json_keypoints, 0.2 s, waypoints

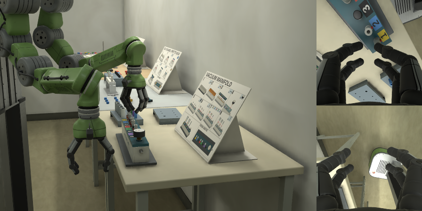R 363 -461 936, 0 0 -100, -96 -27 0, 68, tips 18 -42 146, 18 42 146, -18 42 146, -18 -42 147. L 423 79 975, 0 -2 -100, -92 38 0, 20, tips 18 16 144, 18 -20 147, -18 -19 146, -18 19 146. Base. Camera 634 -1548 1384, -7 97 -23, 100 7 0
{"right": {"points": [362.9, -461.0, 1055.5, 405.3, -449.5, 935.6, 320.8, -473.2, 935.5], "thumb": [18.4, -42.1, 146.4], "index": [18.4, 41.6, 146.3], "middle": [-18.4, 42.0, 146.2], "ring": [-18.4, -41.7, 146.6]}, "left": {"points": [422.8, 80.8, 1095.3, 404.3, 86.5, 975.3, 440.9, 71.2, 975.4], "thumb": [18.0, 16.0, 143.5], "index": [18.4, -19.7, 146.7], "middle": [-18.4, -18.6, 146.2], "ring": [-18.4, 18.6, 146.2]}, "base": [0.0, 0.0, 0.000]}

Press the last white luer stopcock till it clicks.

{"right": {"points": [364.6, -461.4, 1055.1, 406.7, -449.9, 935.0, 321.8, -473.7, 935.3], "thumb": [18.4, -42.3, 146.4], "index": [18.4, 42.4, 146.3], "middle": [-18.4, 42.3, 146.2], "ring": [-18.4, -42.4, 146.6]}, "left": {"points": [420.4, 81.0, 1075.4, 398.8, 89.8, 955.3, 442.1, 71.7, 955.4], "thumb": [18.9, 23.9, 149.5], "index": [18.4, -20.0, 146.6], "middle": [-18.4, -18.2, 146.2], "ring": [-18.4, 18.2, 146.2]}, "base": [-0.5, -0.1, 0.000]}
